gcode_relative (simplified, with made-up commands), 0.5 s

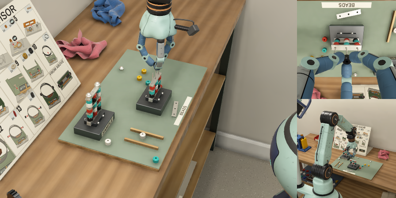R 416 4 148, -1 0 -100, 50 87 0, 9, tips 0 -12 146, 12 7 146, -11 6 146. Base. Camera 112 955 815, 25 -74 -62, -94 -35 4

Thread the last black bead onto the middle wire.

G91 G1 X-0.4 Y-0.3 Z-10.2 A0.0 B0.0 C0.0 S0.0
